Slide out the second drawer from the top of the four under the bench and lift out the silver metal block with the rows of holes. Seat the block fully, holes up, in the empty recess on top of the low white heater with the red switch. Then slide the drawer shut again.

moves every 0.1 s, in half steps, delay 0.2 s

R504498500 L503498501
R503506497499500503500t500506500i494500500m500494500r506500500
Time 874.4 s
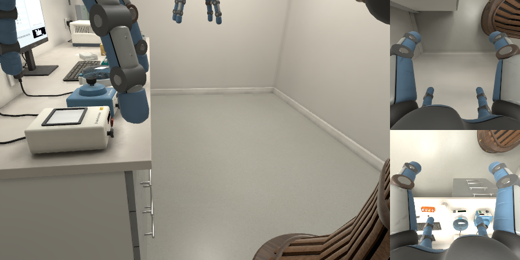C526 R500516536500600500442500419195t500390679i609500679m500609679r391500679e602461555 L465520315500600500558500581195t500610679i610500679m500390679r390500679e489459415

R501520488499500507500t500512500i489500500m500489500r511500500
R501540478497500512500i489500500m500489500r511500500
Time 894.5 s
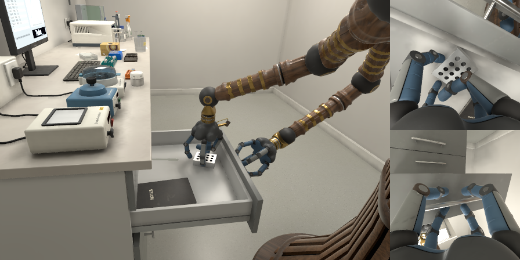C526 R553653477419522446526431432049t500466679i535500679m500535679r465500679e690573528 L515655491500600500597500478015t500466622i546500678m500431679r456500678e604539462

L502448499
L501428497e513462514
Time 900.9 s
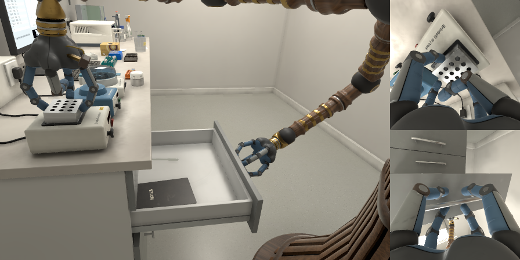C526 R553653477419523446526431432049t500466679i535500679m500535679r465501679e691573528 L415565408491599506519508402015t500466622i545500678m500431679r456500678e513490450

L503498497498500495500
L501502497497500493500
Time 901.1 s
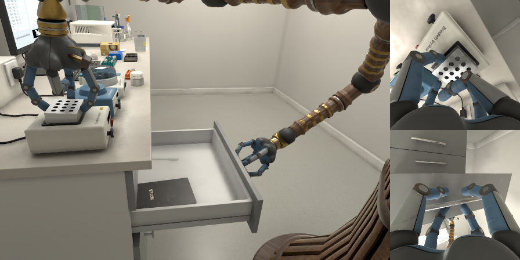C526 R553653477419522446526431432049t500466679i535500679m500535679r465500679e691573528 L415565408492599506519508402015t500466622i545500678m500431679r455500678e514490451

L499504498496500491500
L497504499496500491500
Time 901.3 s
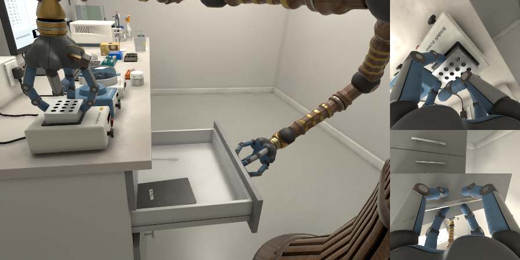C526 R553653477419523446526431432049t500466679i535500679m500535679r465500679e691573528 L415565408494600505519506402015t500466622i545500678m500431679r455500678e513491450

L497504499497500493500
L497502499
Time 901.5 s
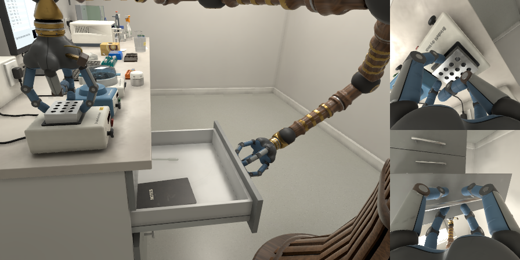C526 R553653477419523446526431432049t500466679i535500679m500535679r465500679e691573528 L415566408497600503520504402015t500466622i545499678m500431679r455500678e512491449

hold
hold
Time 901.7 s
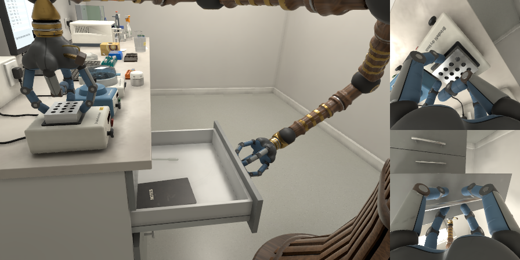C526 R553653477419523446526431432049t500466679i535500679m500535679r465500679e691573528 L415566408499600502520502402015t500466622i545500678m500431679r456500678e511492448

hold
Li508500500r492500500
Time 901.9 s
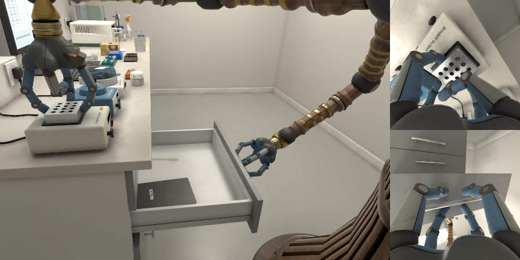C526 R553653477419522446526431432049t500466679i535500679m500535679r465500679e691573528 L414566408499600502520502402015t500466622i545500678m500431679r456500678e510492448

Li507500499r493500499
hold
L501502497i508500500r492500500
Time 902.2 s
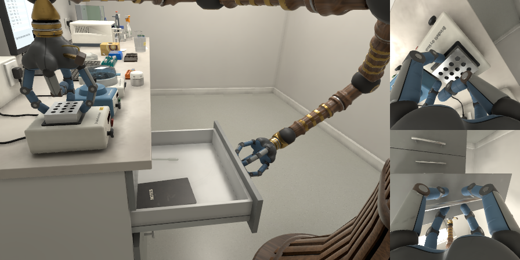C526 R553653477419522446526431432049t500466679i535500679m500535679r465500679e691573528 L414566408499600502520502402015t500466622i547500678m500431679r454500678e510492448

Lt500500501i510500501r489500501
Li508500501r491500502
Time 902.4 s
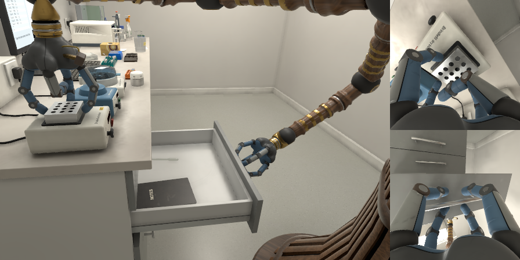C526 R553653477419522446526431432049t500466679i535500679m500535679r465500679e691573528 L414567408499600502520502402015t500466622i552500677m500431679r450500677e510492448

Lt500500499i504500501r495500501
Lt500500499
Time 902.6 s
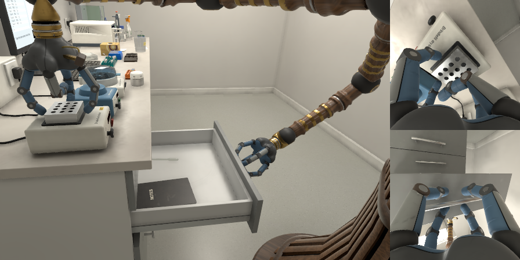C526 R553653477419522446526431432049t500466679i535500679m500535679r465500679e691573528 L414567408499600502520502402015t500466622i558500678m500431679r443500678e510492448

hold
hold
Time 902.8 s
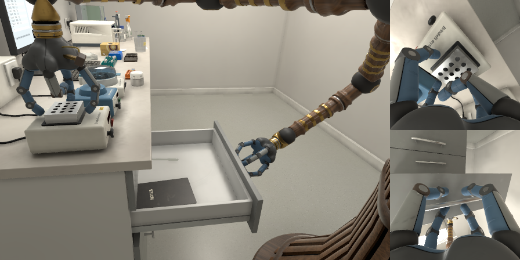C526 R553653477419522446526431432049t500466679i535500679m500535679r465500679e691573528 L414567408499600502520502402015t500466622i560500678m500431679r440500678e510492448

hold
Lt500500501
R499498498 L501496497
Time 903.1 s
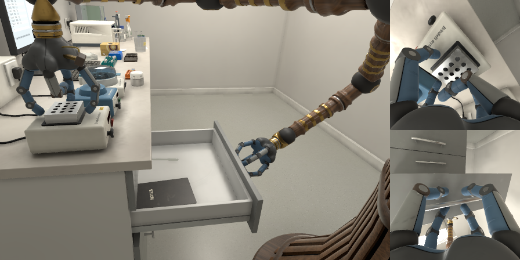C526 R553653477419522446526431432049t500466679i535500679m500535679r465500679e691573528 L414567408499600502520502402015t500466621i560500679m500431679r440500678e510492448

R491498495 L501486497
R480498494500502500500 L501472497t500500499e497484497
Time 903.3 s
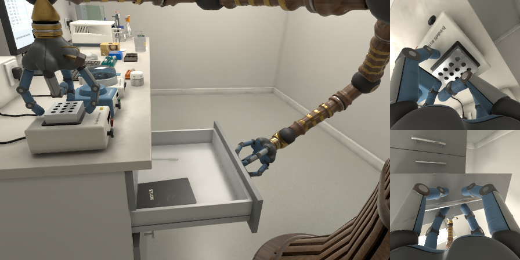C526 R553653477419522446526431432049t500466679i535500679m500535679r465500679e691573528 L414567408499600502520502402015t500466622i560500679m500431679r440500678e510492448

R465498491500504500500 L504450498e497468497
R450498487500506500500r498498501 L505434498
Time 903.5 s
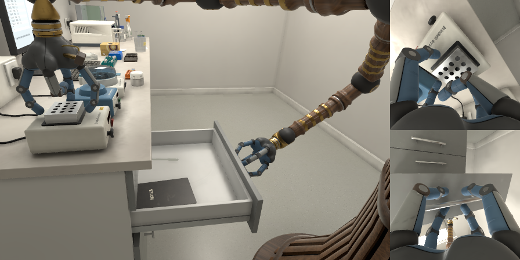C526 R552653476419522446526431432049t500466679i535500679m500535679r465500679e690573528 L414566408499600502520502402015t500466622i560500679m500431679r440500678e510492448

R430500481500508500500r494497503 L508424499
R417498481500510500500r493497503 L511422500t500500501
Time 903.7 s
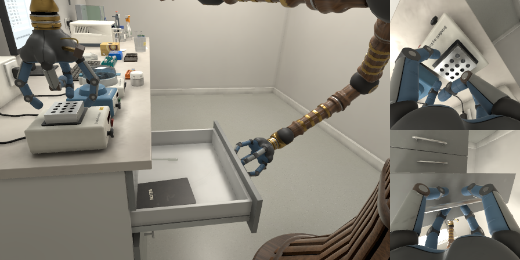C526 R549653477418522448525431432049t500466679i535500679m500535679r470503677e689574527 L415561408499600502520502402015t500466622i560500679m500431679r440500678e511488448

R404498477502514499500r491496504 L513424501e504458500
R397498476501516497500r490496504 L517432499e507460501
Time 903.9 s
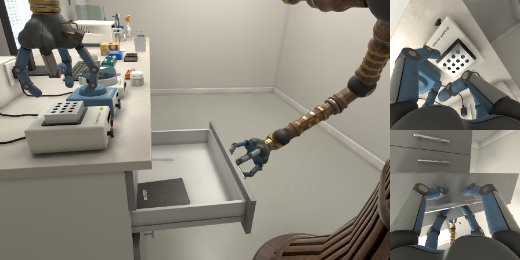C526 R542653475416522450523431431049t500466679i535500679m500535679r471503676e685577525 L416552409499600502520502402015t500466621i560500679m500431679r440500678e511484448

R393498476499518498500r488495505 L515448500e504472500
R394500480500520500500r487495505 L511466500
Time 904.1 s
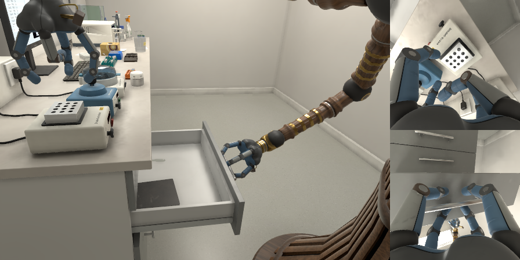C526 R532653474414522454520431430049t500466679i535500679m500535679r471503676e679582522 L417544409499600502520502402015t500466622i560500679m500431679r440500678e513480449

R394498480502520499500r486494506 L506482499
R394498480501520497500r486496506
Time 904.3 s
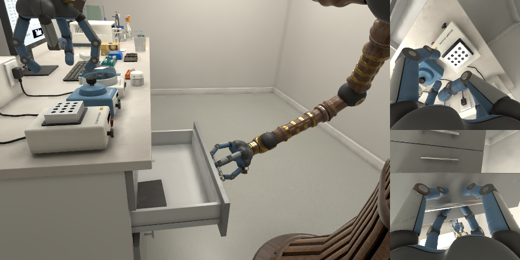C526 R520653471411522459516431430049t500466679i535500679m500535679r471502676e672586517 L419538409499600502520503402015t500466622i560500679m500431679r440500678e514476449

R394496480499520498500r486496506
R399496480500518500500r486497505
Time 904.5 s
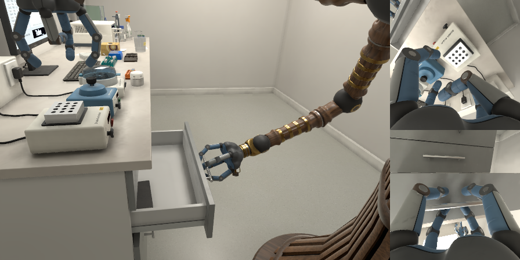C526 R509653470409522465511431428049t500466679i535500679m500535679r469500677e665591510 L419535409499600502520502402015t500465622i560500679m500431679r440500678e515475450

R417498481502514499500r486498504
R436498485502512499500r488500503
